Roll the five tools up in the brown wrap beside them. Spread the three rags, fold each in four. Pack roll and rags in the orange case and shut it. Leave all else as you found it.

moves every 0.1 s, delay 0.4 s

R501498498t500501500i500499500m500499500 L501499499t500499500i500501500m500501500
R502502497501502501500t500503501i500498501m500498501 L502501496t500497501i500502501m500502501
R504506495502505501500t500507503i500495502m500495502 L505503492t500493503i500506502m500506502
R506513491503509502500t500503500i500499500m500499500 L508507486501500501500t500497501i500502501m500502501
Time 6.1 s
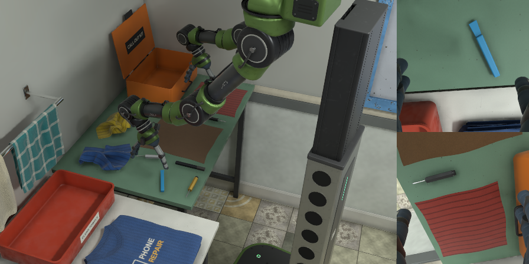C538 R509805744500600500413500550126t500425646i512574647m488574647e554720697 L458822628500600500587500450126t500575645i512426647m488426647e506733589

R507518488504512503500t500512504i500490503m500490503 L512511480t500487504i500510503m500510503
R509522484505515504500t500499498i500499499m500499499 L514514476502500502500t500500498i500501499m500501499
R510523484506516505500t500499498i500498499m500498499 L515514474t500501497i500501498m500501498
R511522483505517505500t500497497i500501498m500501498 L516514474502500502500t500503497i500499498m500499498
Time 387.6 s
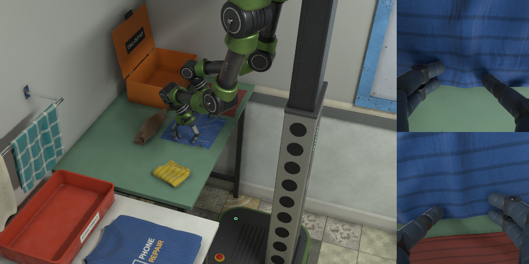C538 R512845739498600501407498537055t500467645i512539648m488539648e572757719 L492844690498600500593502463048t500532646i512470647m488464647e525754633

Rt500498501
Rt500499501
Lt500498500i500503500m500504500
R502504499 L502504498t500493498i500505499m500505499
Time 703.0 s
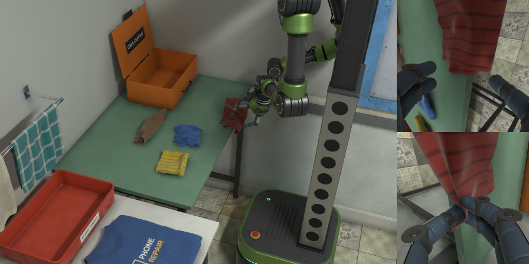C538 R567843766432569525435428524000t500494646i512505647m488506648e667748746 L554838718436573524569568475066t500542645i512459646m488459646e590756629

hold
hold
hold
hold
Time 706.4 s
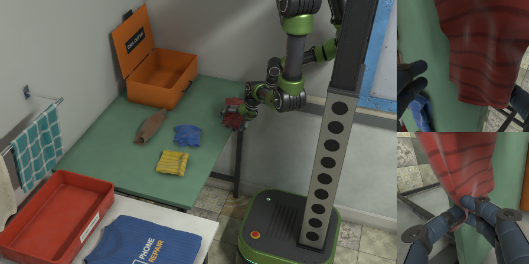C538 R567843767432569525435428524000t500494646i512505647m488506648e667748744 L542846725433570525565572476084t500551646i512450647m488449647e590757639

R500500501 L505491497t500499500i500502500m500501500
L504492499t500492498i500508499m500505499
L502495499t500497500i500503500m500504500
Lt500495500i500505500m500505500
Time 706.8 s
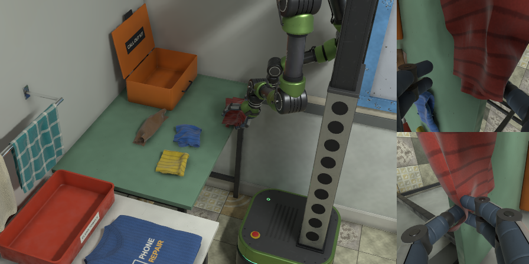C538 R568843767432569525435428524000t500494646i512505647m488506648e667748744 L545842724433570525565572476070t500544646i512456647m488456647e590757637

Lt500494500i500505500m500504500
Lt500485497i500511498m500510498
Lt500496500i500503500m500503500
Lt500505501i500498501m500498501
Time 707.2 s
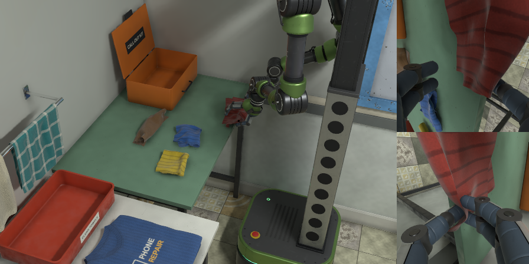C538 R568843767432569525435428524000t500494646i512505647m488506648e667748744 L546840723433570525565572476057t500537645i512463646m488463647e590757635

Lm500496501
hold
Li500499500
hold
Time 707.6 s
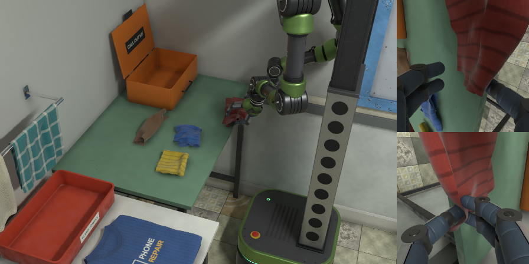C538 R567843768432569525435428524000t500494646i512505647m488506648e667748744 L546840723433570525565572476040t500527644i512470646m488470646e590757635

hold
R501499501 L501501502t500499500i500501500m500501500
R502499502 L502502503t500496500i500504500m500504500
R502500503 L503503504t500494499i500504499m500504499
R502500503 L504503503t500497500i500503500m500503500
R501500502 L504502502t500495500i500505500m500505500
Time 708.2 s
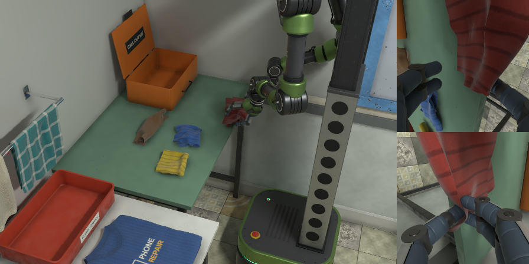C538 R567843768432569525435428524000t500494646i512505647m488506648e667748744 L546840723433570525565572476052t500535646i512466647m488466647e590757635

L503501500t500495500
L503501499t500495500i500505500m500505500
L503501498t500492500i500508500m500508500
L503502498t500497499i500502499m500502499
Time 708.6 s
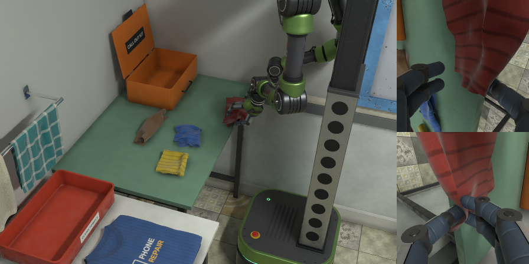C538 R568843769432569525435428524000t500494646i512505647m488506648e667748742 L547841724433569525565572476044t500531645i512470647m488470647e590757636

L504502498t500492497i500507498m500507498
L505503498t500496500i500506500m500506500
L505503498t500498501i500503501m500503501
L505503498t500499502i500503501m500503501
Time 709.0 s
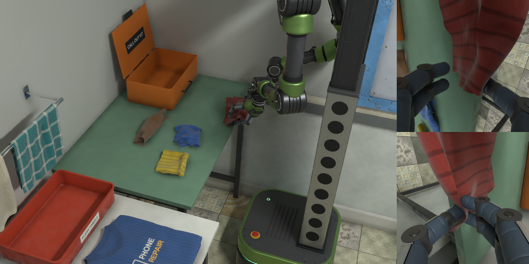C538 R568843769432569525435428524000t500494646i512505647m488506648e667748742 L549841724433570525565572476028t500523645i512478646m488478646e589757636

L505503498t500497500i500504500m500504500
L504502499t500495500i500505500m500505500
Lt500495500i500505500m500505500
Lt500496500i500505500m500505500
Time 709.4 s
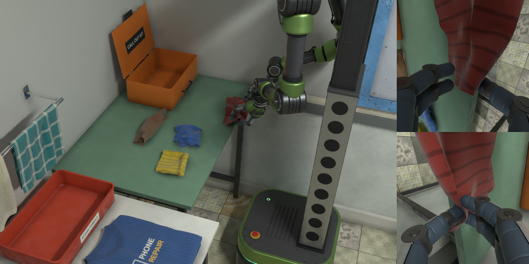C538 R568843769432569525435428524000t500494646i512505647m488506648e667748742 L550842724433570525565572476020t500519645i512482646m488482646e589757636

Lt500495500i500505500m500505500
Lt500495500i500505500m500505500
Lt500495500i500505500m500505500
Lt500495500i500505500m500505500
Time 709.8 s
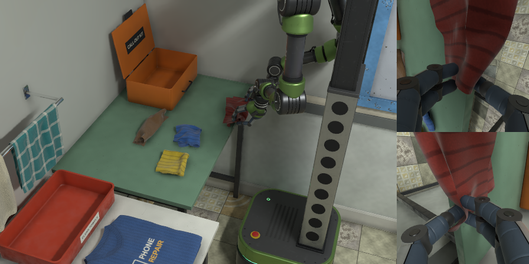C538 R568843769432569525435428524000t500494646i512505647m488506648e667748742 L551843723433569525565572476010t500514645i512487647m488487647e589757635

Lt500494500i500506500m500506500
Lt500498499i500507499m500507499
Li500508499m500508499
Lt500489495i500508496m500508496
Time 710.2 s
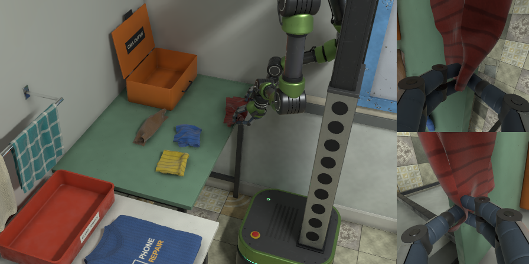C538 R568843769432569525435428524000t500494646i512505647m488506648e667748742 L551843723433570525565572476002t500510646i512491647m488492647e589757635

Lt500480491i500513493m500512493
Lt500473486i500518490m500517490
Li500519490
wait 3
R498496501 L498497500
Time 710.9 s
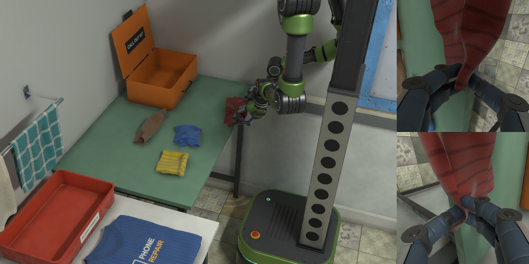C538 R568843769432569525435428524000t500494646i512505647m488506648e667748742 L551843723433570525565572476000t500510646i512493648m488495647e589757635

R496492502499500499500 L496493501
R492487503 L492487502499500499500
R490484504499500498500 L489483503
R487481505 L486482503499500498500
R486481506500500498500 L485482504499500498500
R485481506499500497500 L484482505499500498500
R485482506499500497500 L484482505499500497500
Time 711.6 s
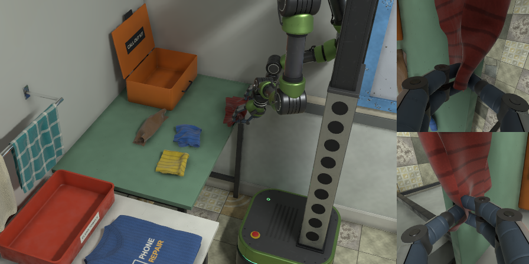C538 R567841769433570525435428525000t500494646i512505647m488506648e666748741 L550841724433570525565572476000t500510646i512493648m488495647e589757635

R485483506499500497500 L484482505499500497500
R484483506499500497500 L484483504499500497500
R483483507499500497500 L483483505499500497500
R482483507499500497500 L483484505499499497500
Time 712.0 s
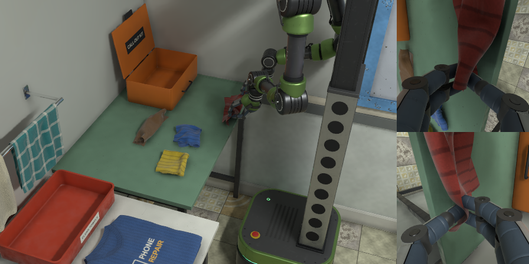C538 R562835771435572524433430525000t500494646i512505647m488506648e663749741 L545835725435572524567569475000t500510646i512493648m488495647e590757636

R483484507499500497500 L482485506499499497500
R482485506499500497500 L482486505499500498500
R482486506499500497500 L481486506499500498500
R481486506499500497500 L482486506499500497500
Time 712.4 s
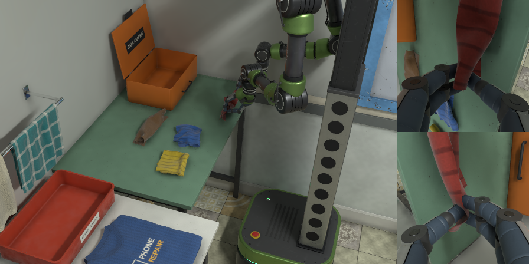C538 R557829774437575523430433526000t500494646i512505647m488506648e658751742 L539829727438575523570566474000t500509646i512493648m488495647e590757639

R482486507499500497500 L482486506498500497500
R482486507499500497500 L481486506498500497500
R481487507499500497500 L481487506499500497500
R480488507499500497500 L481488506499500497500
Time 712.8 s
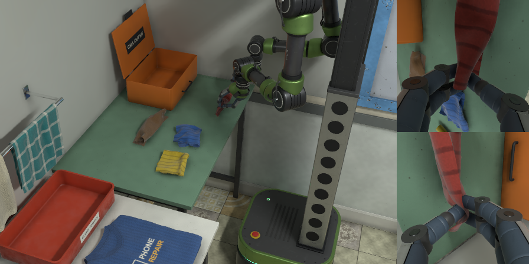C538 R550823776440577522428436527000t500494646i512505647m488506648e652754743 L532823729440577522572564473000t500509646i512493648m488495647e589758644

R480489507499500497500 L481489506499500497500
R480490507499500497500 L480490507499500497500
R480490507499500497500 L479490507499500498500
R480491507499500497500 L480491507499500498500
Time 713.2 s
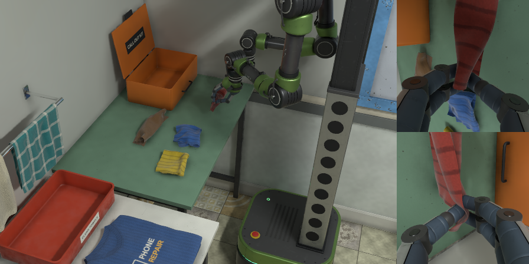C538 R543818779444580521425440528000t500494646i512505647m488506648e641756746 L525818732444580521575560472000t500509646i512493648m488495647e585758651

R479491507499500497500 L480491507499500497500
R480492507499500497500 L480492507499500497500
R483493505 L483493505
R487494504499500498500 L487495504499500499500
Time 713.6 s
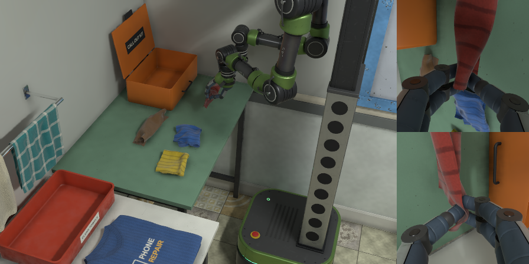C538 R536815782446582520423443529000t500494646i512505647m488506648e634757749 L518815734447582520577557471000t500509646i512493648m488495647e582757656

L493496502
hold
hold
R501499499
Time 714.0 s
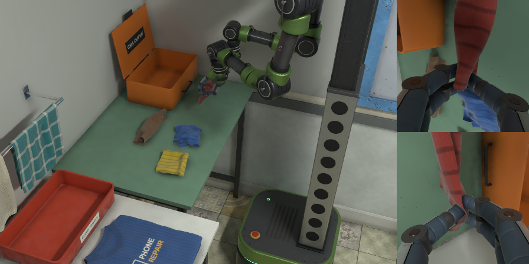C538 R529813785449584519421446529000t500494646i512505647m488506648e625758752 L511813737449584519579554471000t500509646i512493647m488495647e577756662

hold
hold
hold
hold
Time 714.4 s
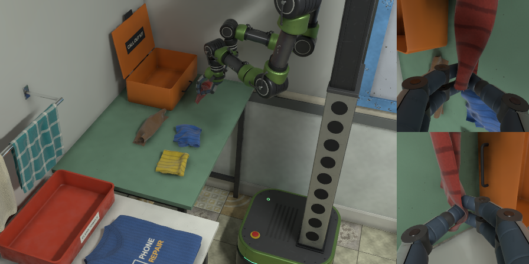C538 R527812785450585518421447530000t500494646i512505647m488506648e623758752 L509812738450584518579554470000t500509646i512493647m488495647e575756664

hold
hold
R497499501 L497499500500500499500
R493499502 L493499502
R487499504 L487499504
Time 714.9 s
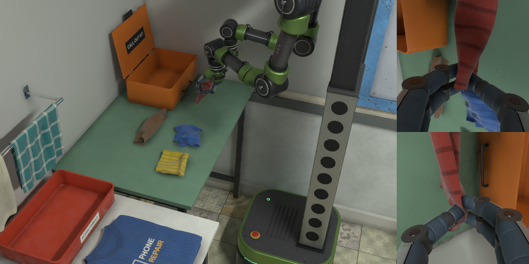C538 R527812785450585518421447530000t500494646i512505647m488506648e623758752 L509812738450584518579554470000t500509646i512493647m488495647e575756664

R483499506500500499500 L483499506500500499500
R481499507 L481499506
R480499507 L480499506
R481500507 L480500506
R481501506500500500500 L481501506500500500500
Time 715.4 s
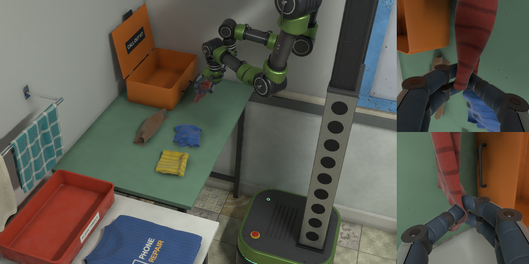C538 R524812786450585518421447530000t500494646i512505647m488506648e618757754 L506812739451585518580553470000t500509646i512493647m488495647e573755666

R481502506 L481503506
R482504506 L483505506
R485506505 L486506505
R490508503 L490508503
